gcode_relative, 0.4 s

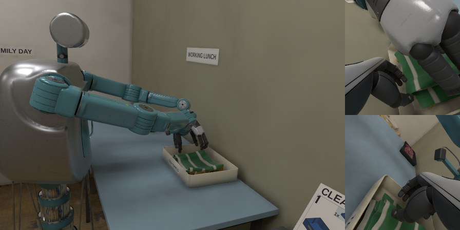R 560 121 70, 12 12 -99, 0 99 13, 31, tips 15 24 124, 21 70 125, 4 70 125. L 672 130 77, 28 15 -95, -34 94 5, 32, tips 15 -24 124, 21 -70 126, 4 -71 126. Base. Camera 234 -1094 551, 22 94 -24, 97 -22 5

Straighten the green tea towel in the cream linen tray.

T1 G91 G1 X0.2 Y0.8 Z-16.4 A0.0 B0.0 C0.0 S31.5
T2 G91 G1 X1.1 Y-2.1 Z-21.7 A-0.2 B-0.3 C-0.1 S31.5
